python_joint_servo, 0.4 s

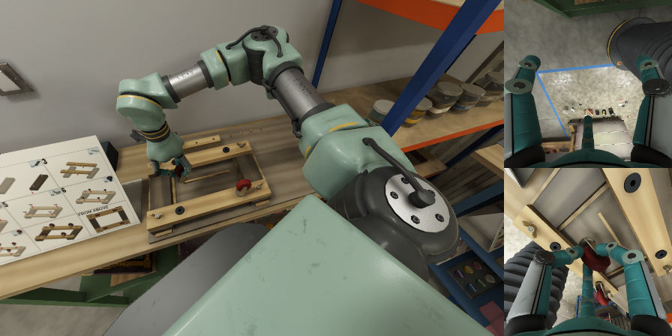R joints 98 28 -104 103 -114 94 -42, 487 -113 149, 0 -1 -100, -5 -100 1, 22, tips 0 -16 145, 19 11 146, -18 10 146. L joints -11 121 11 122 -90 88 -81, 347 396 281, 0 0 -100, 0 -100 0, 142, tips 0 82 147, 71 -41 147, -71 -41 147. Torso joints 436. Base. Head -42 52. Camera 81 -49 604, 45 -42 -79, -68 -74 0
right.servo_j([1.708, 0.495, -1.815, 1.792, -1.994, 1.646, -0.741])
right.gripper.move(0.022)
right.move_thumb(0.000, -0.016, 0.145)
right.move_index(0.019, 0.011, 0.146)
right.move_middle(-0.018, 0.010, 0.146)
left.servo_j([-0.185, 2.108, 0.200, 2.136, -1.567, 1.529, -1.413])
left.gripper.move(0.142)
left.move_thumb(0.000, 0.082, 0.147)
left.move_index(0.071, -0.041, 0.147)
left.move_middle(-0.071, -0.041, 0.147)
torso.move(0.436)
base.move(0.000, 0.000, 0.000)
head.move(-0.741, 0.908)

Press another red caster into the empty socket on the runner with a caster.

right.servo_j([1.652, 0.404, -1.730, 1.987, -2.075, 1.713, -0.111])
right.gripper.move(0.008)
right.move_thumb(0.000, -0.009, 0.142)
right.move_index(-0.001, 0.004, 0.136)
right.move_middle(0.001, 0.005, 0.137)
left.servo_j([-0.186, 2.109, 0.202, 2.136, -1.566, 1.528, -1.411])
